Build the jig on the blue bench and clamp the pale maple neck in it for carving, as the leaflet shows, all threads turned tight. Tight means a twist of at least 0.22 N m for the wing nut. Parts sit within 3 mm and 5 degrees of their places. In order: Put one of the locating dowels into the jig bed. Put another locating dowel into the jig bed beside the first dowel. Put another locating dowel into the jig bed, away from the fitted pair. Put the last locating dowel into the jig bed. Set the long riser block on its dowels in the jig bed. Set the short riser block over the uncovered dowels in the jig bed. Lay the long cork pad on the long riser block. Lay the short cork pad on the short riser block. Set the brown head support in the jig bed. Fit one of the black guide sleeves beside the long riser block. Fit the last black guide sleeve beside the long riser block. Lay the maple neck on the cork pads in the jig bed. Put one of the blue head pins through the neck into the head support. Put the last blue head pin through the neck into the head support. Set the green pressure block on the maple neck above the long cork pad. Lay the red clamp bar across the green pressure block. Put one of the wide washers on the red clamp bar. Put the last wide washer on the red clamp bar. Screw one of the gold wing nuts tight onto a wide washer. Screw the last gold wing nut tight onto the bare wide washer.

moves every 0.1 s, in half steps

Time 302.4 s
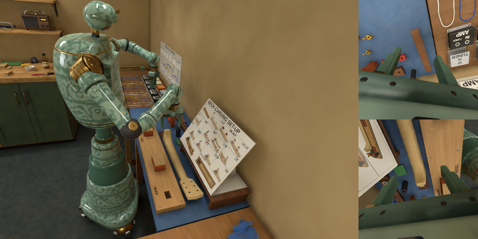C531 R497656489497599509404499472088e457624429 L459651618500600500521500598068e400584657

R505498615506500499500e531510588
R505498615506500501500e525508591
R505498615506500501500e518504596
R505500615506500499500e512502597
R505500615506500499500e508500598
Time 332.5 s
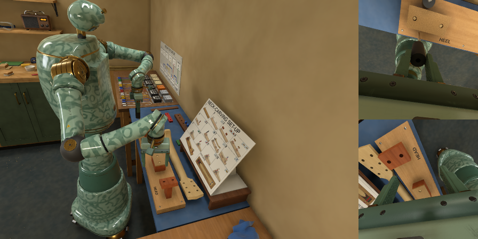C531 R484656409500600500400500490084e417619385 L445657527500600500531500405029e450592598

L511504504
L509502505
L507504503
L504508499
L500510500
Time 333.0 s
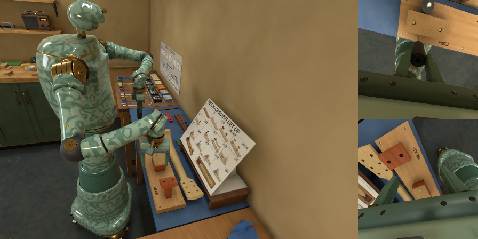C531 R484656409500600500400500490084e417619385 L448658527500600500532500405029e449593599

L500510500
L500508500
hold
hold
hold
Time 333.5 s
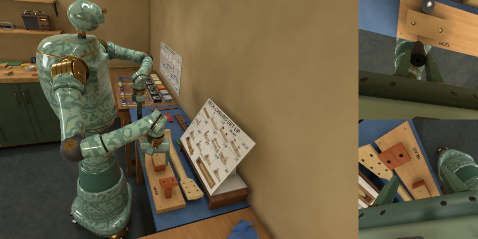C531 R484656409500600500400500490084e417619385 L448660527500600500532500405029e449594599

R509500509500498500469 L500508500
R523500519500496498500 L498520500
R545498534500492498500 L498536502e488536502
R565500547501490496500 L500548502e484544502
R579502559501486496500 L500556502e484542498
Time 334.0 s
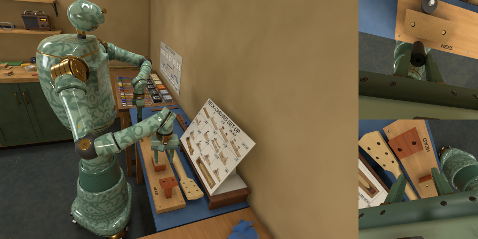C531 R495657417502600501401502484053e426621391 L448668527500600500532500405029e447600599

R584510565501486494500 L500556500
R586528566501484494500 L500556500
R584550565501484494500 L500552500
R573568556501488494500 L500540500
R555578543501490494500 L500528500
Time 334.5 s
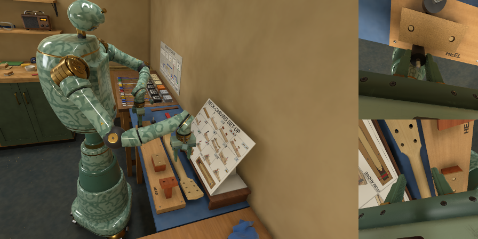C531 R516668433505600503404506471053e443626413 L448681527500600500532500405029e443609597

R532582524 L500514500
R516582510 L500504500500502500513
R504582501500500498500
R500578498
R498562498
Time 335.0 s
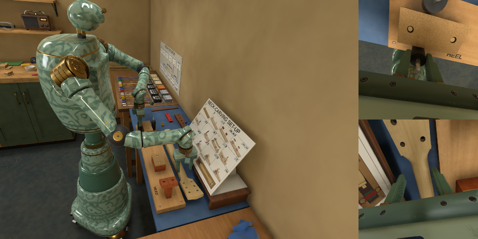C531 R519689435506600503405507469053e444629421 L448683527500600500531500405029e443610597

R498540498 L500496500
R498520498 L500484500
L498466500
L500446500
L500434500500498500500
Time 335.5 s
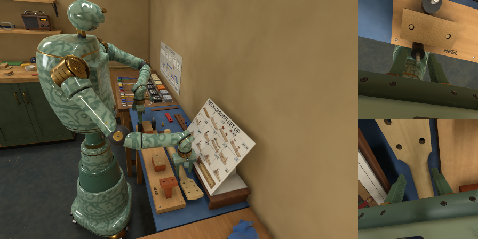C531 R519693435507600503405507470053e444630422 L448674527500600500531499405042e445606598

L502446500500496500500
L508468497500492500500
L523488495500476500500
L541496490500458500500
L559500485500442500500
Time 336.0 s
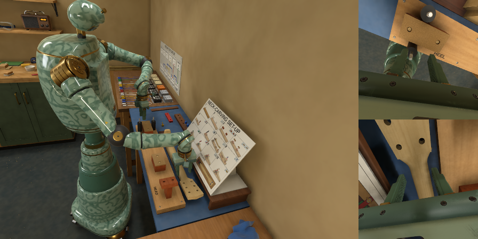C531 R519693435507600503405508470053e444630421 L454668526501600500552499414042e448600597

L570500482500430500500
L574500481500426500500
L576498481500424500500
L576498483500424500500
L574498483500424498500
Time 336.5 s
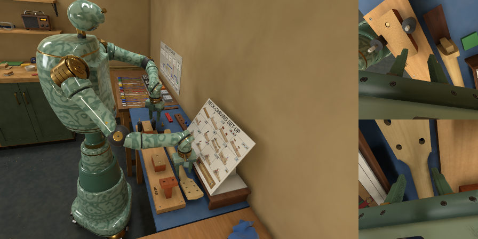C531 R519693435507600503405507470053e444630421 L474668521500600500594500466042e452598589

L574502483500424498500
L574508481500426498500
L566528482500434498500
L555546486500444498500
L535548493500462498500
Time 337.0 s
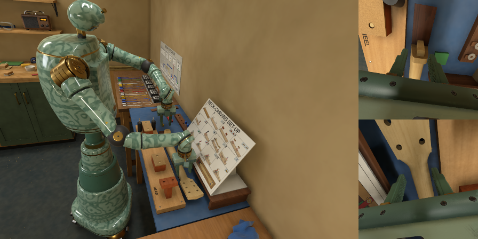C531 R519693435507600503405507470053e444630421 L491675517500600500597500525042e454600576

L520536497500480498500
L506520499
hold
hold
hold
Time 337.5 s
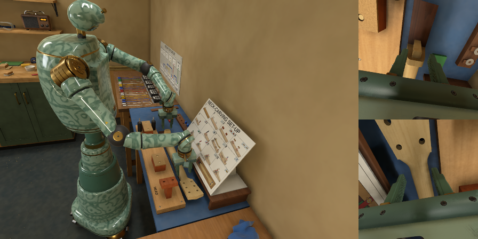C531 R519693435507600503405507470053e444630421 L493679517501600500595499530042e453602573

R500508502 L498508498
R500518502 L498520498
R500530502500498498500 L498534498
R498538500 L498542498
R498536500 L498538500
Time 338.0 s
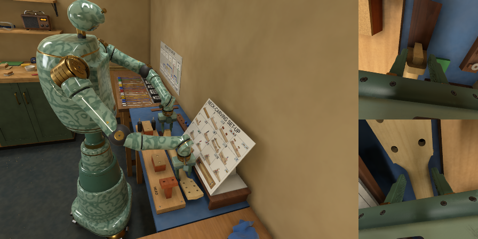C531 R519700435507600503405508469053e444630423 L492686516500600500595500530042e452606571

R500524500 L498526500
R500512500 L500514500
L500506500
R498502500
hold
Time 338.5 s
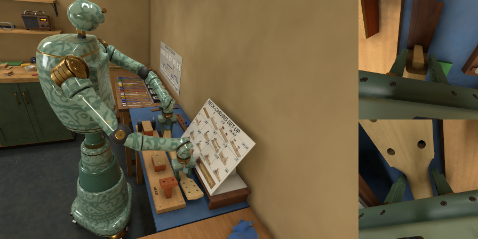C531 R519702435508600503405508469053e445630424 L492689516501600500595499530042e451608569

R500502500500500500460 L498500500500500500460
R500502500500500500460 L500500500500500500460
R500502500500500500460 L500500500500500500465
R500502500500500500490
R500502500500500500490
R500502500500500500490
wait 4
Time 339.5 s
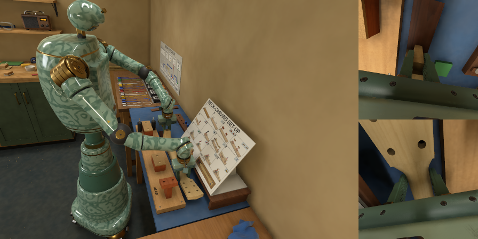C531 R519702435507600503405508469045e445630425 L492689516500600500595500530019e451609569

R500490500 L500490500
R500478500 L500476500
R500456500 L500454500
R498436500 L500438500
R498424500 L498426500
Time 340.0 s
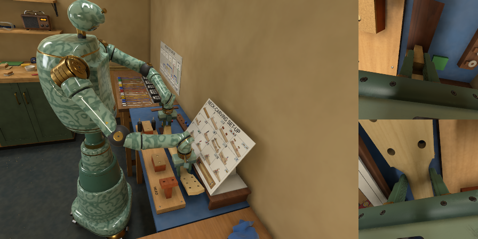C531 R519692435508600503405508469045e444630422 L492680516501600501595499530019e453604572

R498422500 L500422500498500500500
R500424500 L500420500
R500424500e505494493 L500422500
R498424500 L498424500
R494428501 L494426499
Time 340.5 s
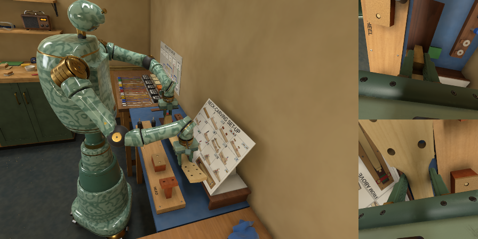C531 R519673435507600503405508469045e444628419 L492660516501600501595499530019e456593577

R482440501 L482440501
R466458501 L466458501
R450478501 L450476501
R438490503 L438488503
R432496502500500500500 L434496502
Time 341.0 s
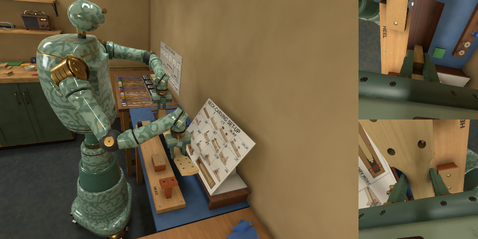C531 R507666436507600502405508469045e438630413 L481653517501600500595499530019e456587583

R432498502 L432498502
R434500502e451514469 L432498502
R436500503 L434498504
R444500502 L444498502
R456504500 L456502502
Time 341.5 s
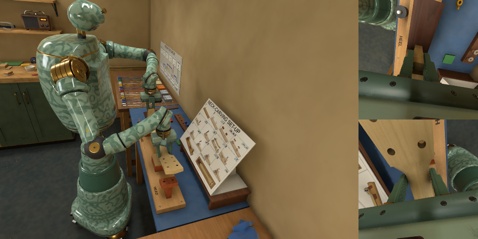C531 R491666436507600503405507469045e427633404 L465653517501600500595499530019e455585587

R474516500 L476514501
R490530499 L490528499
R498540500 L496538501
R498542500e481526523 L498542500
R498532498 L496534501
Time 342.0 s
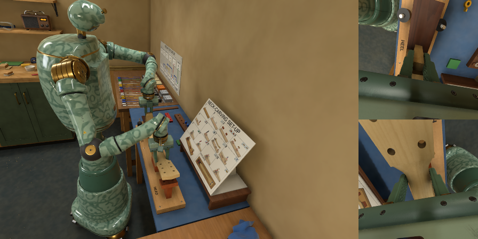C531 R489675436507600503405507469045e421637406 L463662517500600500595500530019e454591587

R498522498 L498522500
R500510498
L498502502
L498498502
hold
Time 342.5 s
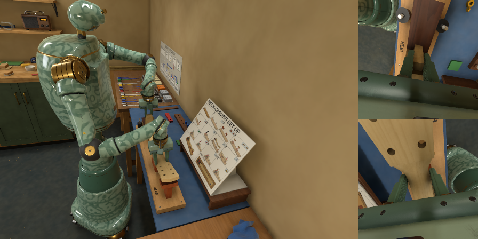C531 R489677436507600503405507469045e420638407 L463664517501600500595499530019e454593587

hold
R498496500 L498498500
R498498500 L496500501500498500500
R498502502 L496504501
R498506502 L498508500
R498508500 L498510500
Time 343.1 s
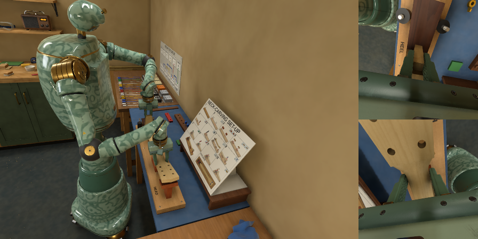C531 R489679436507600503405507469045e420639408 L463666517501600499595499530019e453594587

R500510500 L498510500
R500508500 L498510500
R498508500 L500508500
R498508500 L498508500
R498508500 L498508500
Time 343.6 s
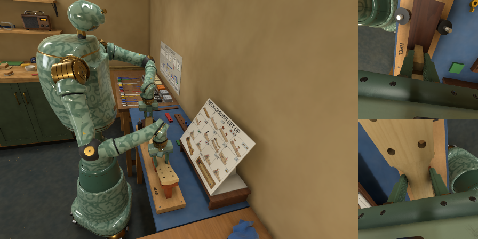C531 R489682436507600503405507469045e419639408 L463669517501600500595499530019e453596587

R500508500 L498510500
R500508500 L500510500
R498504500
hold
hold
hold
R500498500
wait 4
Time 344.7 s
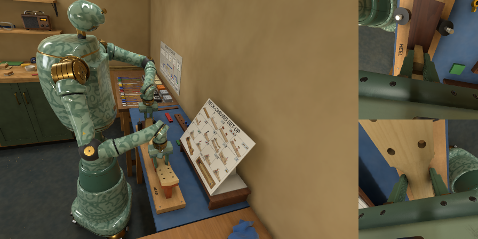C531 R489683436507600503405507469045e419640409 L463670517501600499595500530019e453597586

R500500500500500500510 L498502500500500500521
R500500500500500500508
hold
R498498500 L500500500
hold
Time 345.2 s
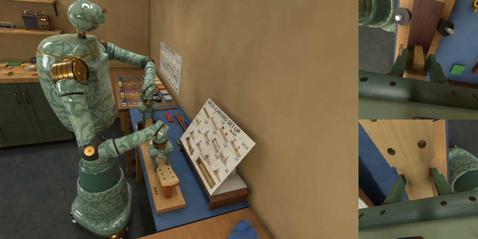C531 R489683436507600503405507469053e419640409 L463671517501600499595500530040e453598586

hold
R500492500 L500490500
R500476502 L500474500
R500450500500502500500 L500454500
R499424496500508500500 L500438500
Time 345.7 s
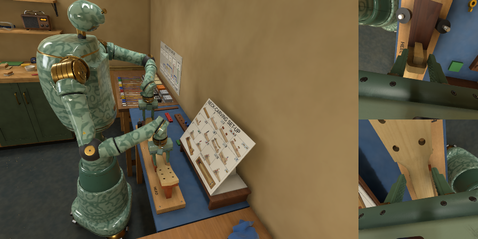C531 R489676436507600503405507470053e420638407 L463664517501600499595499530040e453594587

R499408490500522500500 L501442506500498500500
R497402482500542500500 L504466512500496500500
R497408476500560502500 L513486531500492500500
R494422471500574502500e526426440 L526496557498486498500
R493444467501580504500e513436450 L538500581496480499500
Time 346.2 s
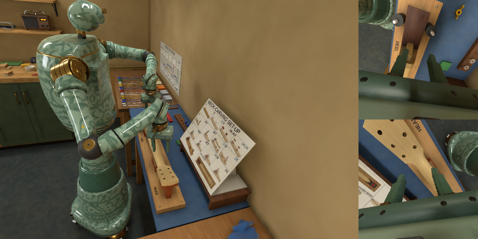C531 R488654430507600499402507518053e427623393 L467658526502600498593499538040e452588594

R491470467503582504500e502452461 L545502599493476497500
R493490467503580504500e496464470 L548500606493474497500
R493498467502580502500e490470473 L550500608493474497500
R493498467502580502500e488472475 L550508604495474497500
R491500467502580502500e489474477 L547524600495474495500
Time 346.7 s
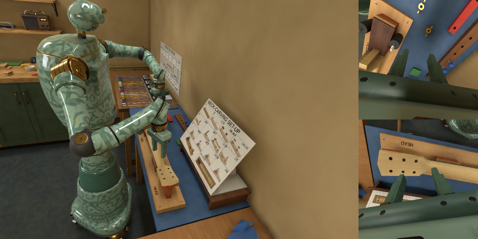C531 R486651421502600497439504579053e426613385 L479659553505600493581500558040e440588614

R491500469502580502500e487476478 L538534581497480496500
R493500469502580502500e487476480 L527536559497486496500
R493498467502580500500e485474480 L515528532500492498500
R493498467502580500500e483476480 L506514511
R493500469504578499500
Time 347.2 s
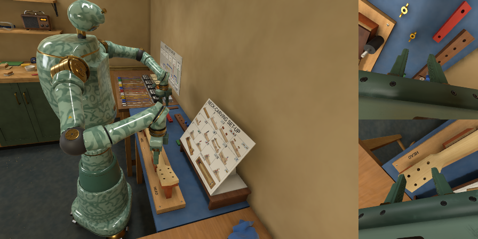C531 R485652413500600498508502600053e422607380 L485666564507599492575499566040e434592620

R494500471504574499500
R495498477502562500500
R496498484500542500500
R499498492500524498500
hold
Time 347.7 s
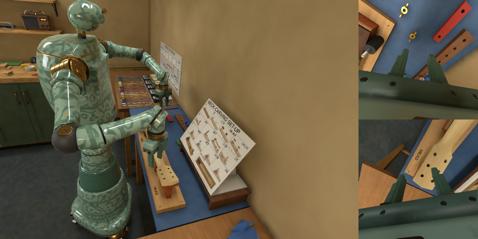C531 R484651408500600500548500588053e419602376 L485666564508599493575499566040e434592620

R500500498
hold
hold
B501497500
B502490500
B504480500
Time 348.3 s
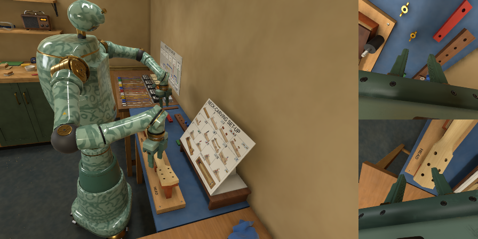C531 R484651407500600499547500588053e419602374 L485666563508599492575499566040e435592618

B507469500
B510459500
R501502496 B511452500
B512447501
B513444501
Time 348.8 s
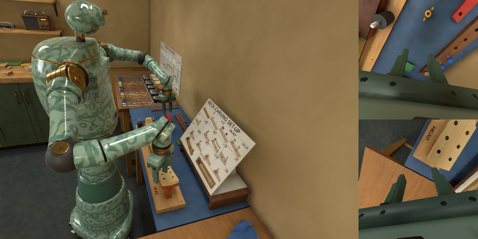C531 R492652386500600500547500588053e427602354 L492666541508599492575499566040e442592597

B513443500
B512444500
B512449500
B511455500
B509463500
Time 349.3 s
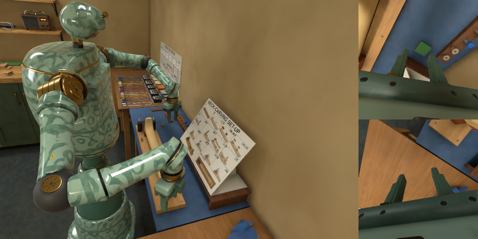C531 R501652358500600500547500588053e436602327 L502666514508599493575499566040e451592570

B506472500
B503483500
R497496505500500500500
hold
hold
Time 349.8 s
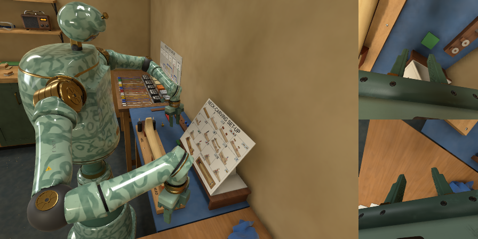C531 R503652351500600500547500588053e438602319 L504666506508599493575499566040e454592562

hold
hold
hold
hold
hold
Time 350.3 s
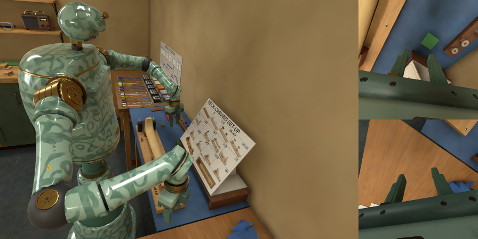C531 R503651351500600500547500588053e438602319 L504666506508599493575499566040e454592562

hold
R500500498
L500498500500500500494
L503500510500498500500
L509500523500494498500
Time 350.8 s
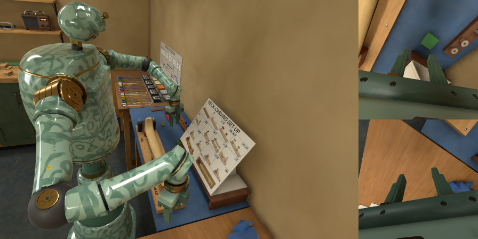C531 R503652351500600500547500588053e438602319 L504666507508599493575499566040e453592563

L519500548498488498500
L531498576495482497500
L540500595495478495500
L544502605497476494500
L546514606497474494500
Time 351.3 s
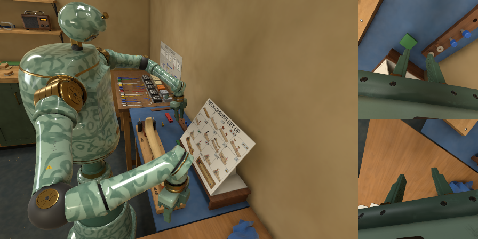C531 R503651351500600500547500588053e438602319 L513666527512599491563499577034e447592568

L546534606497474494500
L545556603497474494500
L542572597497476494500
L531568576499482494500
L522550551499488494500
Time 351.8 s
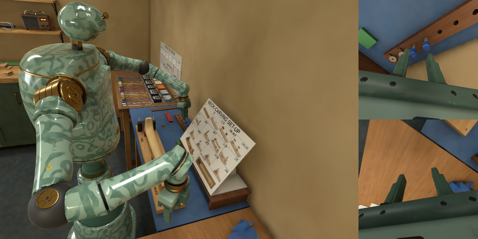C531 R503652351500600500547500588053e438602319 L524680552518598491545500589034e447599565

L512528525
L503510508502496498500
L500502500502498500500
hold
hold
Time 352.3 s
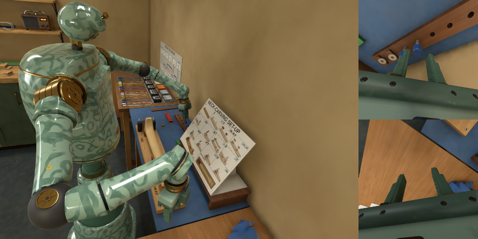C531 R503651351500600500547500588053e438602319 L525684556519598492542499591034e448602563

L499504496
L499512494
L499522496
L500528498
L498524498
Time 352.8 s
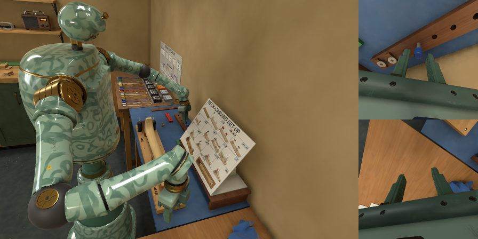C531 R503652351500600500547500588053e438602319 L525688555519598492542499591034e449604561

L498516498
L498510500
L500504500500500500466
L500500500
hold
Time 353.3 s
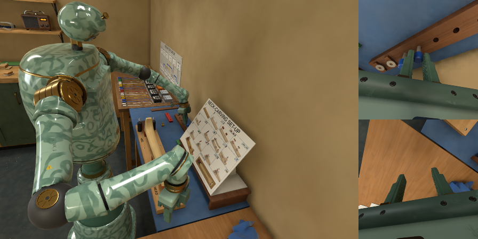C531 R503652351500600500547500588053e438602319 L525691555519598492542499591016e450605560

hold
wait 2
L500496500
L500484500
L500466500e496476517
L497438494500502500500e492460527
